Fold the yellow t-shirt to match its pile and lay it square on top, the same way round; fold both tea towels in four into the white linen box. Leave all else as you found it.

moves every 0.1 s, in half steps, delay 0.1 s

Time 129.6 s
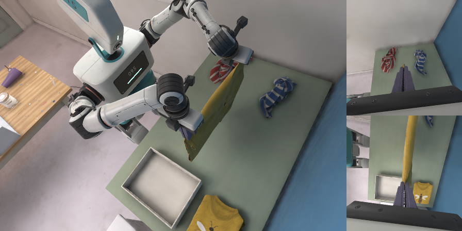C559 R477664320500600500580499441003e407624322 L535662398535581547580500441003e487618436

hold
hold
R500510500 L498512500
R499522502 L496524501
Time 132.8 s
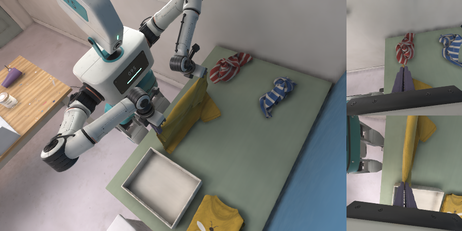C559 R439707349500600499580499441003e381635301 L497706426535581547580500440003e496619458

hold
hold
R500500500
hold
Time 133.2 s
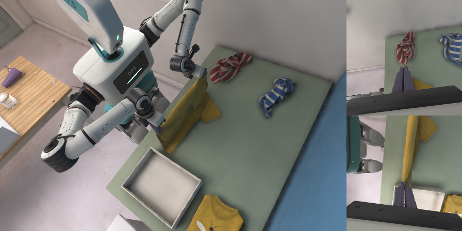C559 R439707349500600499580499440003e381635301 L497706426535581547580500440003e496619458

hold
hold
hold
hold
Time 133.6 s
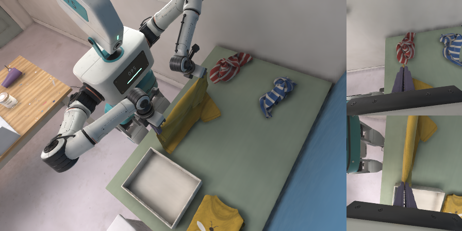C559 R439707349500600499580499441003e381635301 L497706426535581547580500440003e496619458

hold
hold
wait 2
R491506506503500505500 L495506503503500503500
R481512515507500511500 L491512506506500507500
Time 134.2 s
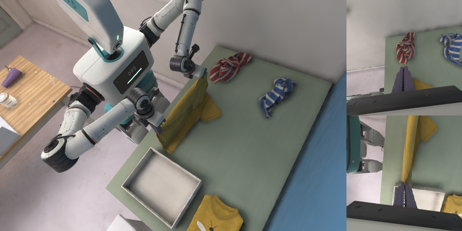C559 R439707349500600500580500440003e382635301 L497706426535581547580500440003e496620458

R478518518512500514500 L489518507509500512500
R478522518514500517500 L491520506512500516500
R486522510514500517500 L497520503512498516500
R498520500512500516500 L504520499510498514500
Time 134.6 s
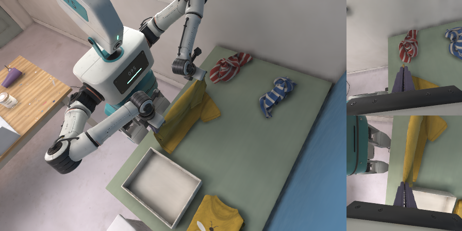C559 R434712353488599509579514441003e384639300 L495710428527580554579513441003e499624455

R512518491510500514500 L512518491509500512500
R521516485510498514500 L521516485509502512500
R524516482509498512500e528514506 L526516481509500512500
R524518480509500512500e526514506 L526518481509500510500
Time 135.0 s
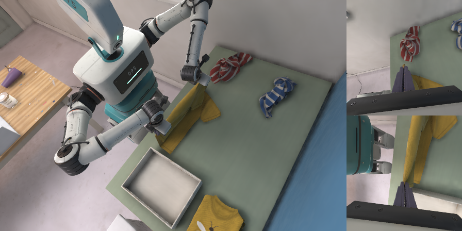C559 R437715350477596517577528443003e390643300 L498714425519578560578525442003e501629450

R522520482509500510500 L522520482509500510500
R519520485509500510500 L519520485506502509500
R517522486507500511500 L518522488506502509500
R518524488507500511500 L518524488506500509500e502522473
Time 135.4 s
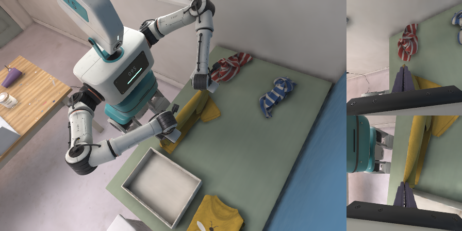C559 R442720347469592523574539445003e396648302 L503718422513576564575535444003e502635445

R516526488509500510500 L516526488507500511500
R516528488509500510500 L516526488506500509500
R514528488507500511500 L516528490506500509500
R514528490506500509500 L514528488506500509500
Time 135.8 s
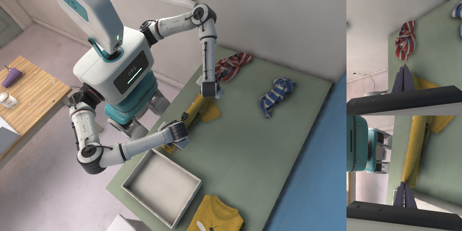C559 R446726344461588529570548448003e402654304 L507724419507573568572544447003e503642439

R514528490506500507500 L512528489506502507500
R514528488506500507500 L512528491505502505500
R512530491504500507500 L514530490506500507500
R512530491504500507500 L514530490504500507500
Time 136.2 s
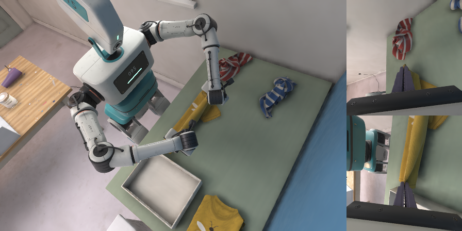C559 R449732342456583533567555451003e407660306 L510731417503570572570550448003e503649434

R514528488506500507500 L514528488503500505500
R516528488503500505500 L516526488503500503500
R518526488501500504500 L518526488
R519524485 L520526487
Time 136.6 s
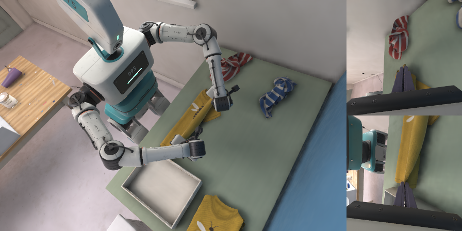C559 R452738339452580536564560452003e413665310 L513737414500568574567555450003e502657429

R521526483 L521526485e490526474
R522524482 L522524482e487526472
R523522484500500498500 L524520482e488528476
R524520482 L524518482e486526477
